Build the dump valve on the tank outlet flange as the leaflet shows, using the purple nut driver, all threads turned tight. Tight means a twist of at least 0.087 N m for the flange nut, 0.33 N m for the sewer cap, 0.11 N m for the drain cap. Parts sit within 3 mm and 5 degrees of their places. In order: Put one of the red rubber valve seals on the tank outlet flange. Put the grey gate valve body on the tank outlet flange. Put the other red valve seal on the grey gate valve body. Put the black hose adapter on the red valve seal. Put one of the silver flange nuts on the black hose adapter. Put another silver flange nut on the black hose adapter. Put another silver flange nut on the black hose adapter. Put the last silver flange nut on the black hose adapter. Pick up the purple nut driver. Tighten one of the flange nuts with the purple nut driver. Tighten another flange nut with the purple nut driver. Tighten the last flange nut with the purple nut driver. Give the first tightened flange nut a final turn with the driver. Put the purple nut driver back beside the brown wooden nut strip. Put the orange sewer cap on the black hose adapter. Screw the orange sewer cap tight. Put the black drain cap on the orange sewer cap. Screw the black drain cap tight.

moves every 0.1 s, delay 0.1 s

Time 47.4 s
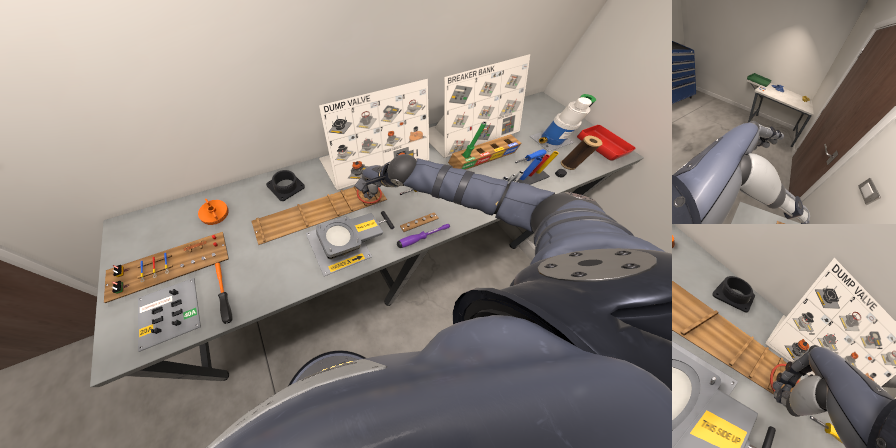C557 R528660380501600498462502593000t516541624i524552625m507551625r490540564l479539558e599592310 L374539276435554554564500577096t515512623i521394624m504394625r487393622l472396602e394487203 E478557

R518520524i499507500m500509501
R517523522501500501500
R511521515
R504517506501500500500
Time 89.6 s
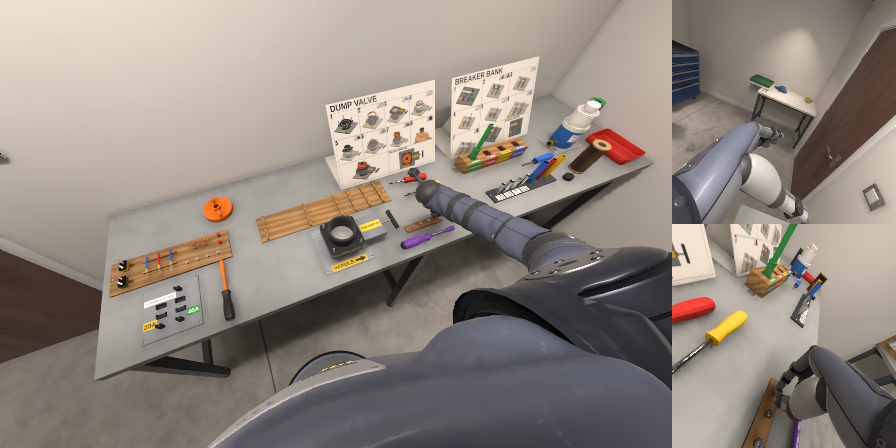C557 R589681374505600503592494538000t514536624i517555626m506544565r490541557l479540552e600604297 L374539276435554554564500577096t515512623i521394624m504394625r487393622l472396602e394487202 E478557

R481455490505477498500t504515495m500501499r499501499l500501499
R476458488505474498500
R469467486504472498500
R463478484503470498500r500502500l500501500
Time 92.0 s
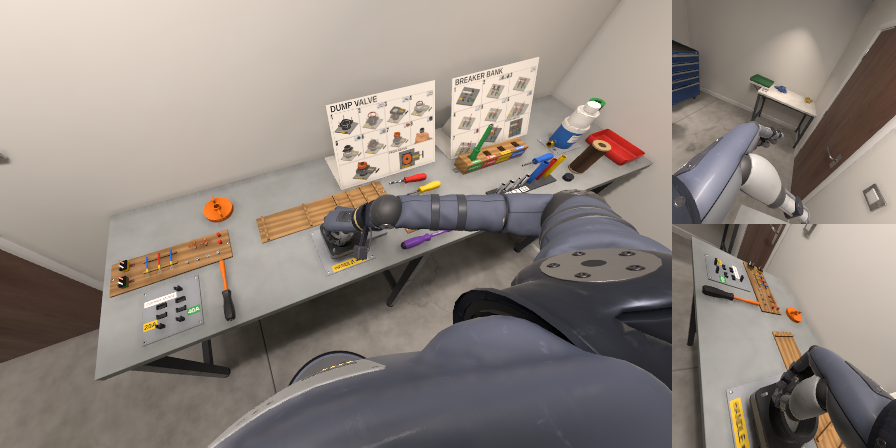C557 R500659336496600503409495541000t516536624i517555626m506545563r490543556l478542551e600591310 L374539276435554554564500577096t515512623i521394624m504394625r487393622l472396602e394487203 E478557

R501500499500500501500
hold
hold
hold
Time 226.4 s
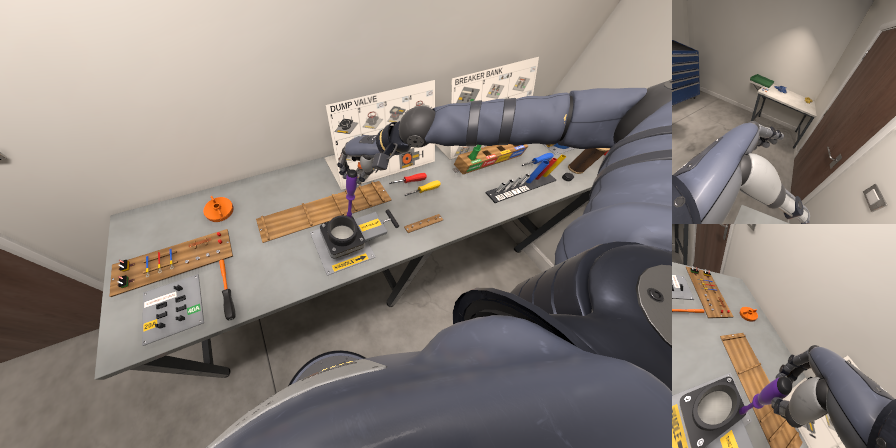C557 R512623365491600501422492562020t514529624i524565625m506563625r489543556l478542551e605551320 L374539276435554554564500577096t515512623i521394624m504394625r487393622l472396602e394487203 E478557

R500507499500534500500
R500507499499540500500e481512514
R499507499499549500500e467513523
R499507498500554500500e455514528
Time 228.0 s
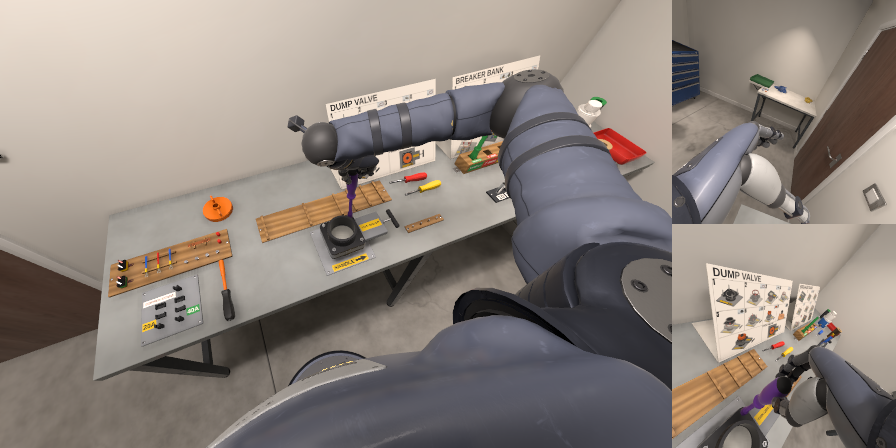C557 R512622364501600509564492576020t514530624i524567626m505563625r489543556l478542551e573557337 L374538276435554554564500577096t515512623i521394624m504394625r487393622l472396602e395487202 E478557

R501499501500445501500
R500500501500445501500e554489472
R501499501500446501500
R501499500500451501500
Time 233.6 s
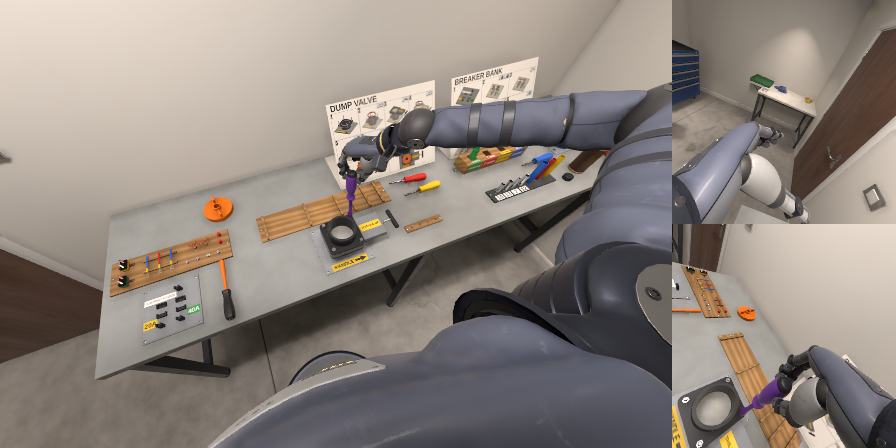C557 R512624365491600503423491564019t514530623i525566626m506563625r489543556l478542551e605552320 L374539276435554554564500577096t515512623i521394624m504394625r487393622l472396602e394487203 E478557

R501508499499536499500
R500508499499543499500e478513517
R500508498500550499500e464513525
R499508498500554499500e453515529
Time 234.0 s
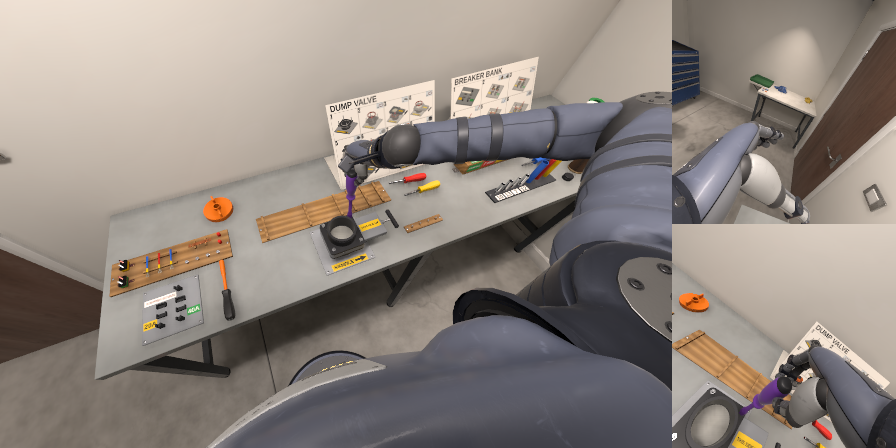C557 R512624365493600506466492594019t514530623i525566626m506563625r489543556l478542551e601557323 L374539276435554554564500577096t515512623i521394624m504394625r487393622l472396602e394487203 E478557

R499507499499555499500e446517528
R499507499499556499500e443518524
R498508499499555499500t505524492i496481494e444519518
R498508498499555499500e446507515
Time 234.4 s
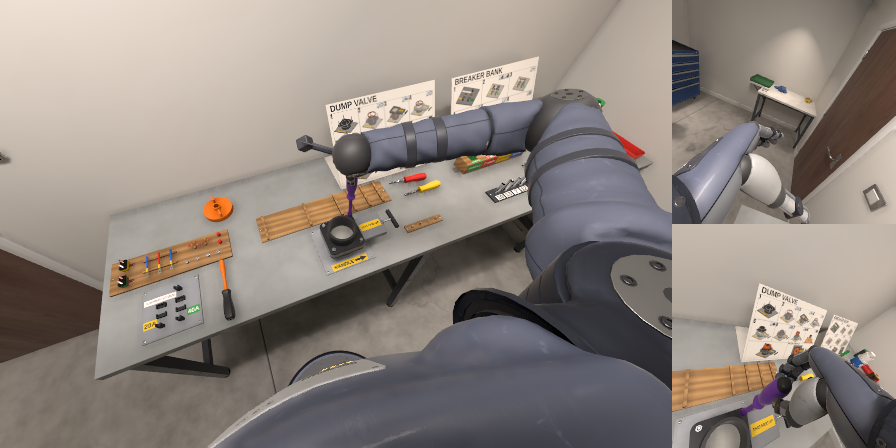C557 R512623365499599510543491590019t514530623i525566626m506563625r489543556l478542551e581562334 L374539276435554554564500577096t515512623i521394624m504394625r487393622l472396602e394487203 E478557

R499507499498553499500e452497512
R500503500499534499500e468490508
R500499500499510499500
R502498501499482499500
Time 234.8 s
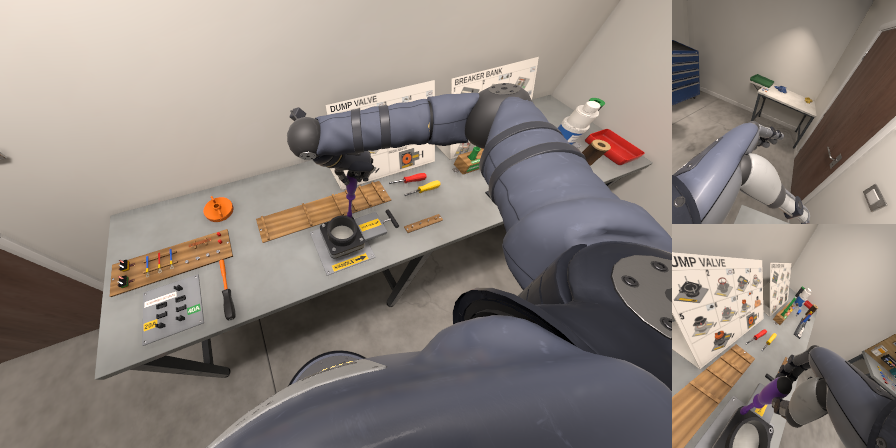C557 R512624364505600508589492545020t514530624i524566626m506563625r489543556l478542551e563562339 L374539276435554554564500577096t515512623i521394624m504394625r487393622l472396602e395487203 E478557

R504498501500459500500e529483496
R504499499500448500500e544482491
R503499498500446500500e550484486 Le498499501
R502499500500446500500t504523492i497482493m500493497
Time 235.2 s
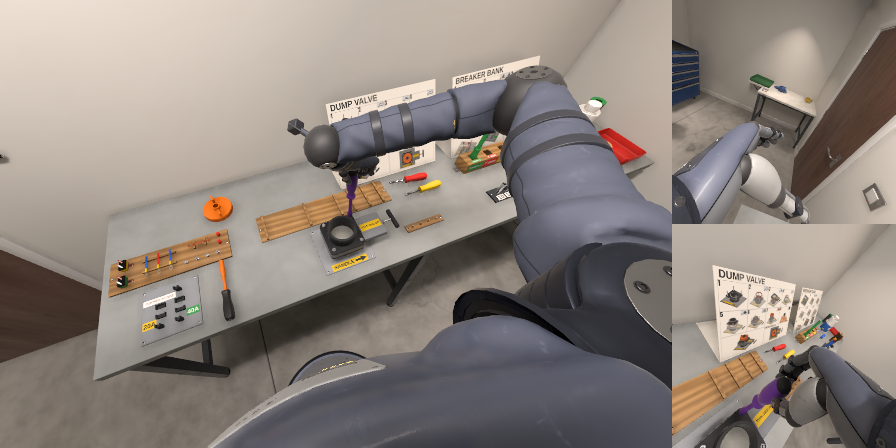C557 R512623364502600509561492579020t515529624i524566626m506562625r489543556l478542551e573556337 L374539276435554554564500577096t515512623i521394624m504394625r487393622l472396602e394487202 E478557

R502500501500446501500e555488475
R501499502500446501500i497483494
R501499501500446501500t504524492
R502499501500453501500t504525491i498482494
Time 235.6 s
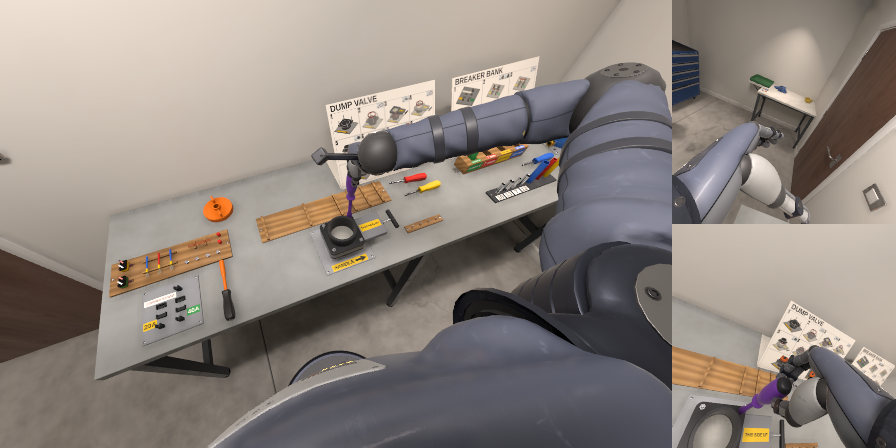C557 R513623364496600507486492599020t515529624i523566626m506562625r489543556l478542551e595551327 L374539276435554554564500577096t515512623i521394624m504394625r487393622l472396602e394487202 E478557

R501499501500461501500e519490485 Le500500501
R500499502500465501500
R499499502500470501500
R499499502500476501500
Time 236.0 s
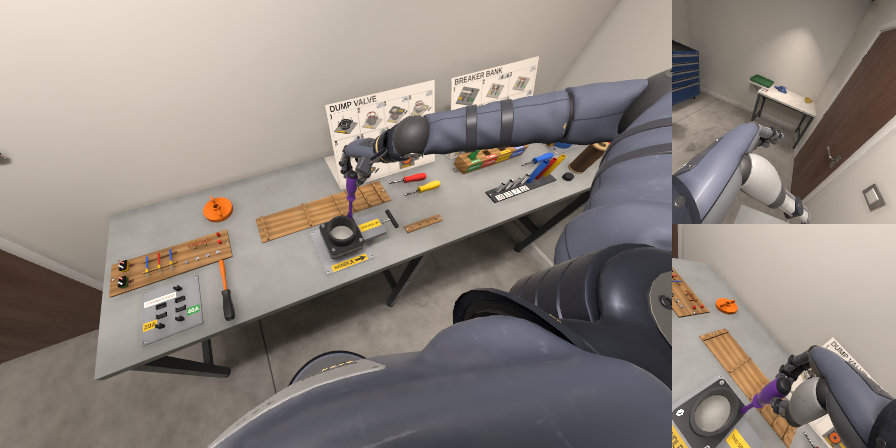C557 R513623364492600503431493572020t515529624i524566626m506562625r489543556l478542551e604547321 L374539276435554554564500577096t515512623i521394624m504394625r487393622l472396602e394487203 E478557

R500499502500479501500
R501499502500480500500
R500499502500480500500t503524491e497508503
R499500501500477500500e500522502
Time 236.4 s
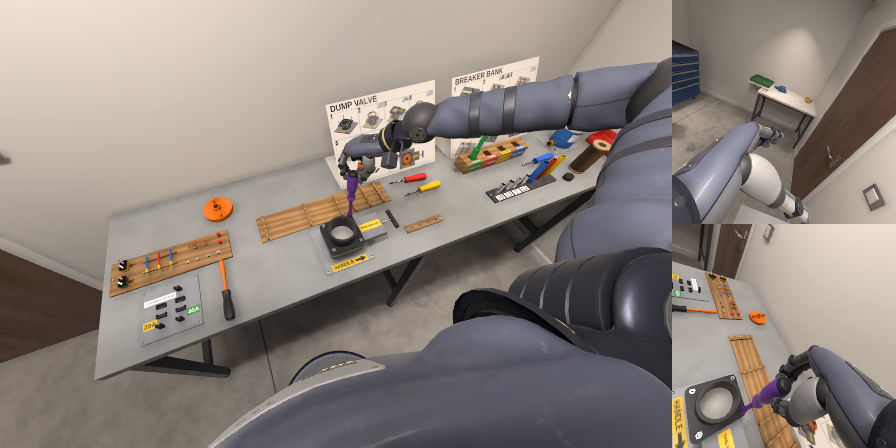C557 R513623365491600500411492546020t515529624i524566626m506562625r489543556l478542551e603543321 L374539276435554554564500577096t515512623i521394624m504394625r487393622l472396602e394487202 E478557

R499500500500471500500e497528503 Le501499500
R499500500500467500500e491528507 Le501499500
R499499501500463501500e482526512
R498499501500456501500
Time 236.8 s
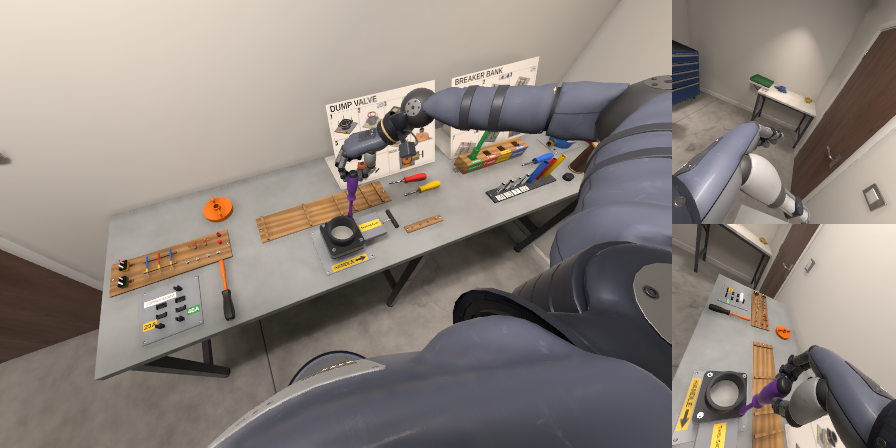C557 R512623365492600497401493514020t515529624i524566626m506562625r489543556l478542551e601553323 L374539276435554554564500577096t515512623i521394624m504394625r487393622l472396602e394487203 E478557

R497501500500456501500
R497506500500473500500
R499508500
R502507499500498499500
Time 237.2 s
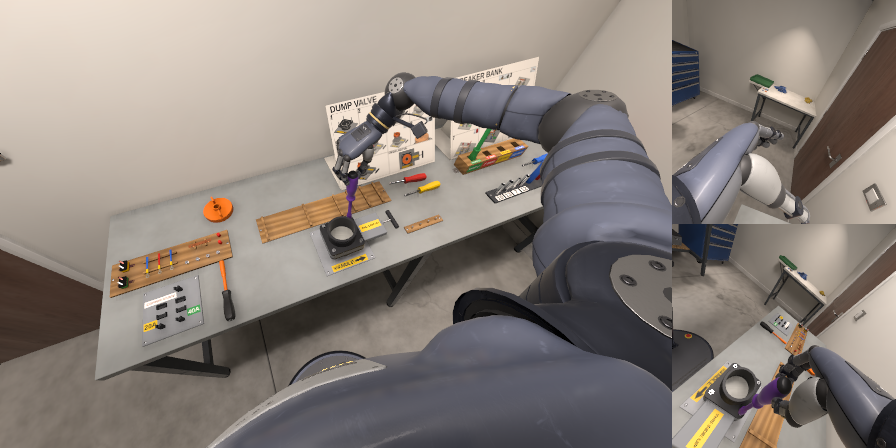C557 R512624365493600493411491455020t515529624i524566626m506562625r489543556l478542551e590560330 L374540276435554554564500577096t515512623i521394624m504394625r487393622l472396602e394487203 E478557

R504507499
Rt502524491i497481493
R502507502500501499500
R501507501500507499500t503525491
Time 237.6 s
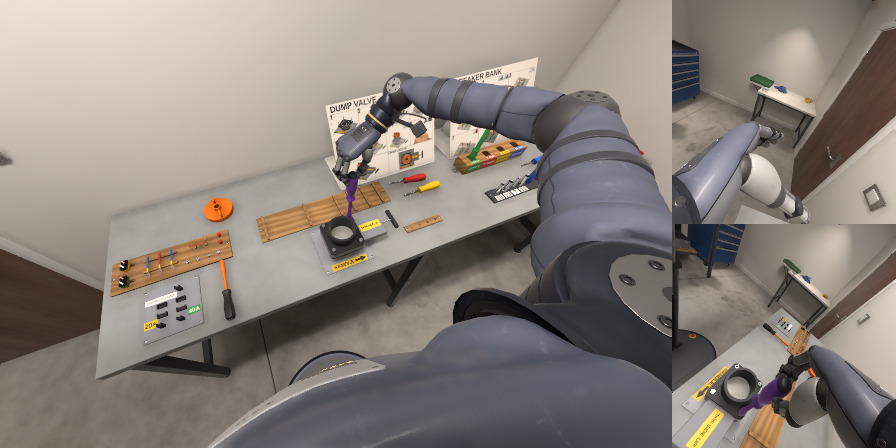C557 R511624366493600493412491454019t515529624i524566626m506562625r489543556l478542551e589561331 L374539276435554554564500577096t515512623i521394624m504394625r487393622l472396602e394487204 E478557

R502508500500527498500i497481493m501492497
R504508499500543498500e535490480
R506507498500543499500e531485481
R505508498500537500500e521485486
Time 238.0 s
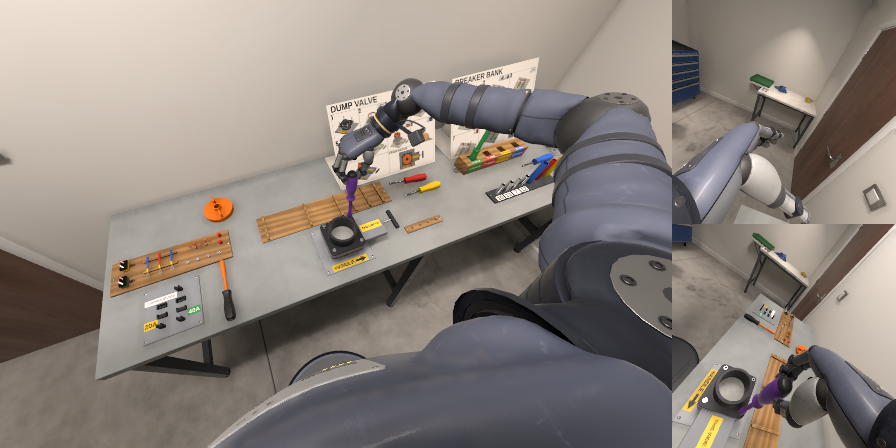C557 R512624366493600495401492486019t513530623i524565625m507563625r489543556l478542551e597558326 L374539276435554554564500577096t515512623i521394624m504394625r487393622l472396602e395487203 E478557

R503508500500534500500
R501508500500530500500
R501508498499527500500
R502508496499525499500e505501495 Le500501500
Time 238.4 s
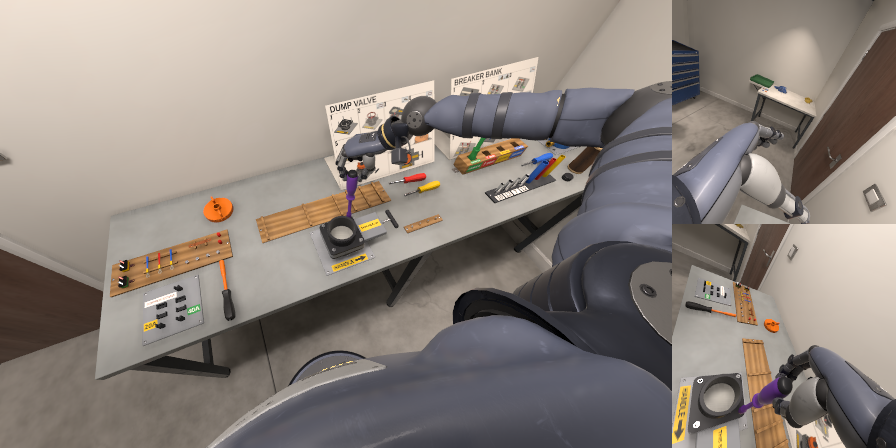C557 R512624366491600500407491534019t513530623i524565625m507563625r489543556l478542551e604552321 L374539276435554554564500577096t515512623i521394624m504394625r487393622l472396602e394487203 E478557

R502508496499525499500e504508496
R502508497499527500500t506525491
R502508498499531500500
R501508499500534500500
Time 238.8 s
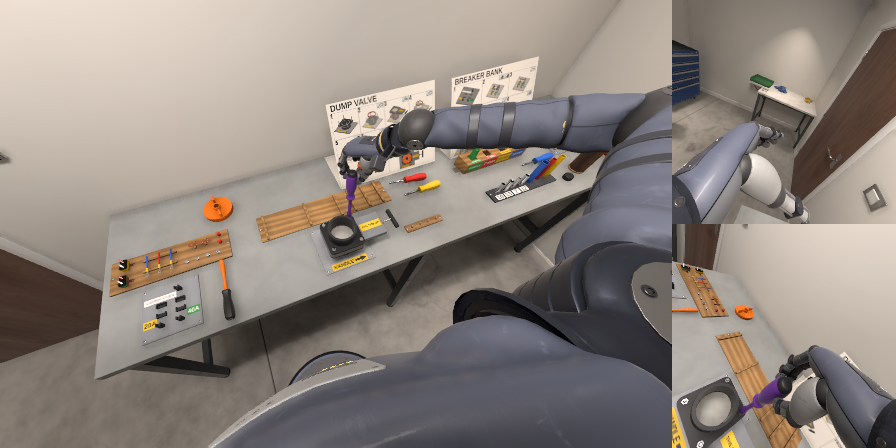C557 R512623365491600502422492562019t513530623i524565625m507563625r489543556l478542551e606553320 L374539276435554554564500577096t515512623i521394624m504394625r487393622l472396602e394487203 E478557

R500508498500537500500
R499508497499544500500
R499508497499551500500e461514526
R498508497499555500500e451516529
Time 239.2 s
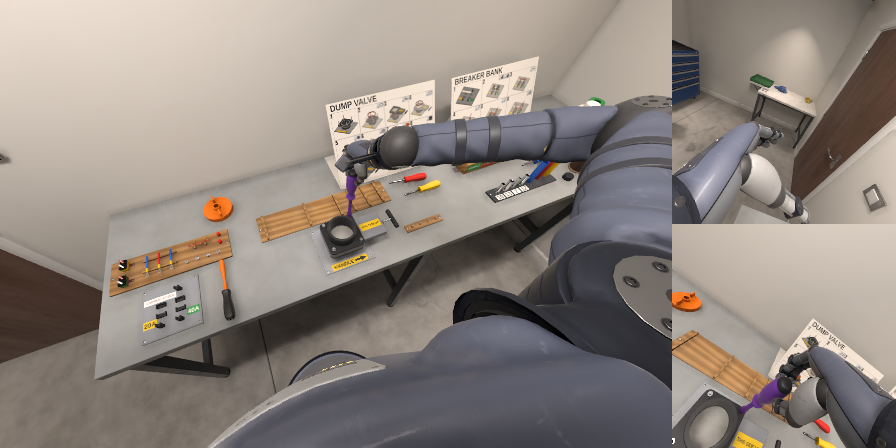C557 R513623365493600507463491592020t514530623i524566625m507563625r489543556l478542551e601559323 L374539276435554554564500577096t515512623i521394624m504394625r487393622l472396602e394487203 E478557

R498508498499555499500e444518527
R497508498499555499500e443520522
R497508498499555499500e443509519
R498508498499555499500e445497516
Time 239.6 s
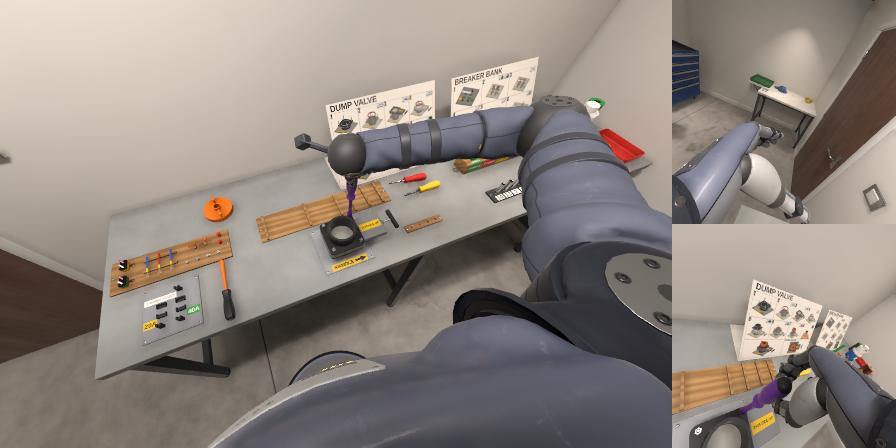C557 R513624365500600509549492587020t514530623i524566625m507563625r489543556l478542551e580565334 L374539276435554554564500577096t515512623i521394624m504394625r487393622l472396602e394487203 E478557

R498507500500546499500t504526491i498485496m499489495e457492511
R499504501e479492505
R501502501500501500500e496491502
R501499501500491501500e506493500
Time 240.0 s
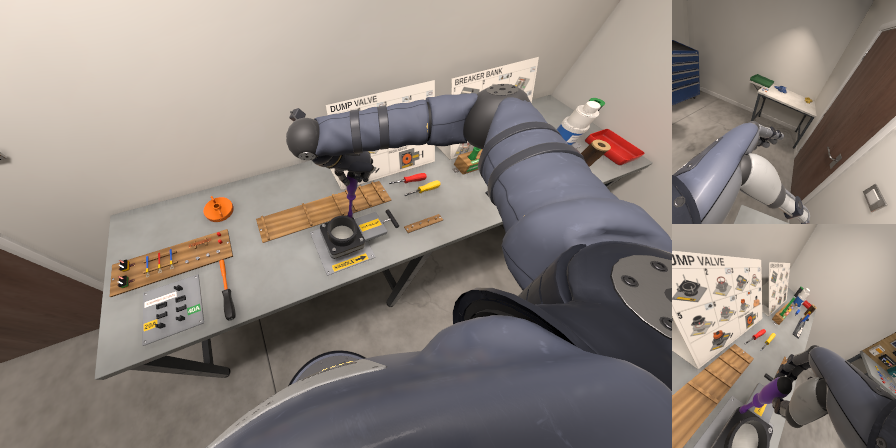C557 R512624364506600507590491543019t514530623i525566626m506563625r489543556l478542551e564563339 L374539276435554554564500577096t515512623i521394624m504394625r487393622l472396602e395487203 E478557

R502498500500484501500
R502498500500469501500
R502498500501455500500t504524491e536482493
R502498500501449500500
